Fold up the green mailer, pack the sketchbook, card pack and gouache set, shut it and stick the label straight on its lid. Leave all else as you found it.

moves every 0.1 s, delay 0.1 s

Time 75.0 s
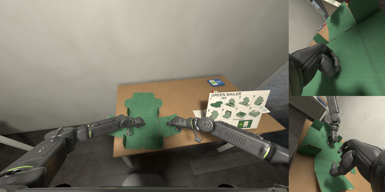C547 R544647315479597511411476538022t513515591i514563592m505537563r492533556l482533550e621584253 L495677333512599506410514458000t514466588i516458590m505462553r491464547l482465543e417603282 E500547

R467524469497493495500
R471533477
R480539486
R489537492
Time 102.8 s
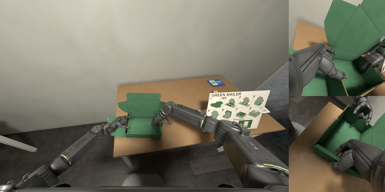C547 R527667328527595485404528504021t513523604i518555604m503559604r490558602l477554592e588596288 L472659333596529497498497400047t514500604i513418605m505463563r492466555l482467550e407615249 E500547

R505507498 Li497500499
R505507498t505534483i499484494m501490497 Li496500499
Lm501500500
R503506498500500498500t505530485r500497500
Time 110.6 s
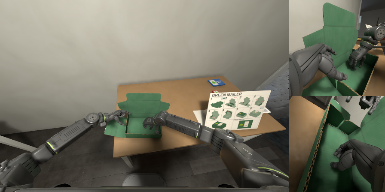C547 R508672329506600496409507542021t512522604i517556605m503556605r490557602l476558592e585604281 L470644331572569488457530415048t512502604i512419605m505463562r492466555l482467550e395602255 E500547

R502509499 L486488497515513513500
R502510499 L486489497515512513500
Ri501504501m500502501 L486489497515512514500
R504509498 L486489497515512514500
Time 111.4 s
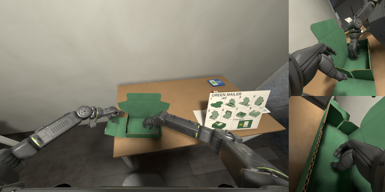C547 R508673330505600497409506542020t512522604i518554604m504555604r490557602l476558592e584605282 L459637330543590500424536446048t512502604i512419605m505463562r492466555l482467550e387592257 E500547

hold
Ri501509503m499505503
hold
Ri501510502m499505502
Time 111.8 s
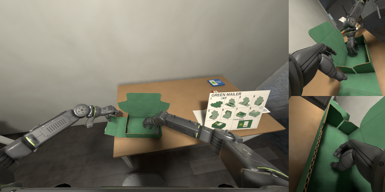C547 R508673330505600497409505542020t512522604i518554605m503555605r490557602l476558592e584605282 L457636330536593505418534454048t512502604i512419605m505463562r492466555l482467550e385589257 E500547

Rm500506502
Ri501511502
Ri501511502
Ri501512502 L501499499
hold
Ri500512502m499506502
Ri500513502
R502510498
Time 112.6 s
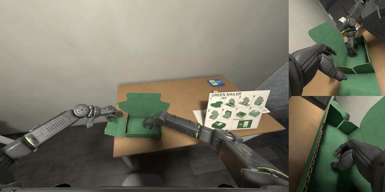C547 R508673330505600497409505542021t512522604i518555605m503556605r490557602l476558592e584605282 L457636330537593505418534454048t512502604i512419605m505463562r492466555l482467550e385589257 E500547

Ri500513502
Ri501514502
Rm500506502 Li500499500
Lt500505499i501494498m500499505r500500501
Ri501515502 Lt500515497i502484494m499490521r499498515l501501507
Lt499523491i504479491m498458535r497477537l499493527
Lt498523487i504480489m498438526r495442538l495462537
Ri500516502 Lt499515488i504484489m499439509r498427517l491432517
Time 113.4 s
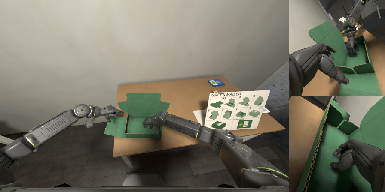C547 R508673330505600497409505542021t512522604i518555605m503557605r490557602l476558592e584605282 L457636330537593505418534454073t512515601i514405600m504454584r491464572l483468559e385589257 E500547

Rm500506503 Lt500508492i502491493r500444497l492435495
Lm501482493r502477493
Lt502502498r501490495l500487488
Ri501517502 L497501500t501498503i500503503m500502503r501502502l503505505
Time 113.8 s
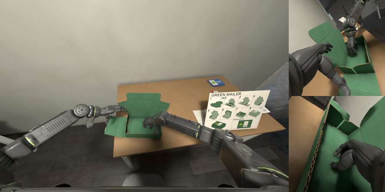C547 R508673330505600497409505542021t512522604i518555605m503557605r490557602l476558592e584605282 L457636330537593505418534454081t511531589i518390590m503393593r489394590l473399575e385589257 E500547

L484503498502501500500t501492507i500509507m500510508r500508507l503510509
L471506496503501499500t500489509i500512509m500511509r500512509l502510510
L461508494504502499500t500489507i500513509m500512508r500512508l501511508
Ri500518501 L458509494505502499500i500512508m500512507r500513506l500510507
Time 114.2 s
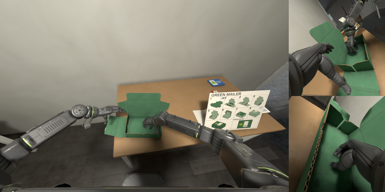C547 R508673330505600498409505542022t512522604i518555605m503557605r490557602l476558592e584605282 L452636329537593506418535455081t513525595i518397596m503399598r489399596l476405580e384588254 E500547

L457511495505502499500t500495503i500512507m500512505r500513504l500509506
L458513496505501499500t500495503i500514505m500512503r500511502l500508504
L458515498505501499500t500494503i500513502m500511501r500510501l501506503e498500490
L459517499505501499500t500493503i500510500m500512500r500512500l501507503e500503494
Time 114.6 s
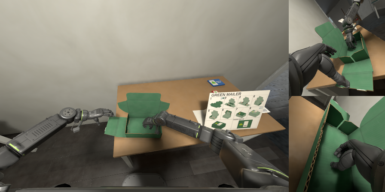C547 R508673330505600498409505542023t512522604i518557605m503557605r490557602l476558592e584605282 L438640327539592511418539459081t512516600i518413605m503413605r489414602l476416588e382587248 E500547

Rm500505502 L461519501505502499500t500490503i500510500m500512500r500512500l500503501e503506498
L465520501504502500500t500489502i500505500m500505500r500505500l500506502
Ri500515502 L473521501503501501500t500491501i500506500m500505500r500504500l500506501
L480523501501501503500t500490500m500503500
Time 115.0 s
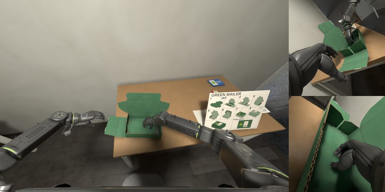C547 R508673330505600498409505542023t512522604i518558605m503557605r490557602l476558592e584605282 L424646327540590516418543463068t513506604i518426605m503426605r490427602l477423590e382589247 E500547

L488526501499500506500t500492500i500501500m500501500
L494530501496500509500t500488501i500506500m500504500
Ri501515502 L498534501495500512500t500497500i500501500m500501500
L501538501495500513500t500495500i500503500m500502500
